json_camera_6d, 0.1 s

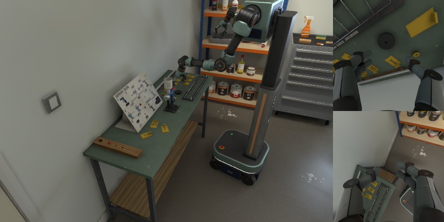R 505 -747 2132, -26 48 84, 96 19 19, 33, tips 0 -26 145, 12 25 147, -12 24 147. L 97 -232 1884, -15 65 74, -82 33 -46, 74, tips 0 46 145, 12 -45 147, -12 -45 146. Base. Camera 979, -3 -82 -57
{"right": {"position": [0.505, -0.747, 2.132], "rotation": [0.070, -0.855, 0.515, 0.964, 0.191, 0.187], "gripper": 0.033, "thumb": [0.000, -0.026, 0.145], "index": [0.012, 0.025, 0.147], "middle": [-0.012, 0.024, 0.147]}, "left": {"position": [0.097, -0.232, 1.884], "rotation": [0.548, 0.680, -0.487, -0.823, 0.332, -0.462], "gripper": 0.074, "thumb": [0.000, 0.046, 0.145], "index": [0.012, -0.045, 0.147], "middle": [-0.012, -0.045, 0.146]}, "base": [0.000, 0.000, 0.000]}

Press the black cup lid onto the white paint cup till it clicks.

{"right": {"position": [0.505, -0.747, 2.131], "rotation": [0.069, -0.855, 0.513, 0.964, 0.190, 0.187], "gripper": 0.034, "thumb": [0.000, -0.026, 0.145], "index": [0.012, 0.025, 0.147], "middle": [-0.012, 0.025, 0.146]}, "left": {"position": [0.100, -0.214, 1.901], "rotation": [0.564, 0.673, -0.478, -0.813, 0.349, -0.466], "gripper": 0.074, "thumb": [0.000, 0.046, 0.145], "index": [0.012, -0.046, 0.147], "middle": [-0.012, -0.045, 0.146]}, "base": [0.000, 0.000, 0.000]}
